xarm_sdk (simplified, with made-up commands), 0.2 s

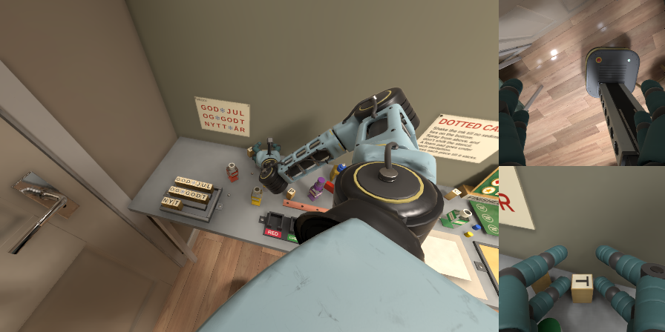R 439 -484 57, 69 -64 -34, -68 -73 0, 27, tips 19 -22 131, 19 21 131, -19 21 130, -19 -21 131. L 282 258 297, 0 0 -100, 0 -100 0, 112, tips 19 66 131, 19 -66 131, -19 -66 131, -19 66 131. Base. Head -46 50. Camera 106 -55 593, 45 -46 -77, -71 -70 0
right.set_servo_cartesian([438.9, -483.7, 57.4, 179.5, -69.9, -42.4])
right.set_gripper_position(202)
right.move_thumb(18.7, -21.6, 131.1)
right.move_index(18.6, 21.2, 130.5)
right.move_middle(-18.6, 20.7, 130.5)
right.move_ring(-18.6, -20.5, 130.8)
left.set_servo_cartesian([282.0, 258.0, 297.1, 180.0, 0.1, 0.0])
left.set_gripper_position(850)
left.move_thumb(18.6, 66.1, 131.1)
left.move_index(18.6, -66.1, 131.0)
left.move_middle(-18.6, -66.1, 131.0)
left.move_ring(-18.6, 66.1, 131.0)
base.move(0.0, 0.0, 0.0)
head.move(-45.5, 50.0)

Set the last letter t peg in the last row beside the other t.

right.set_servo_cartesian([439.1, -483.3, 55.0, 179.6, -69.8, -42.4])
right.set_gripper_position(212)
right.move_thumb(18.7, -22.0, 131.3)
right.move_index(18.6, 22.3, 130.8)
right.move_middle(-18.6, 21.7, 130.8)
right.move_ring(-18.6, -21.6, 131.0)
left.set_servo_cartesian([281.9, 257.9, 297.2, 179.9, 0.2, 0.0])
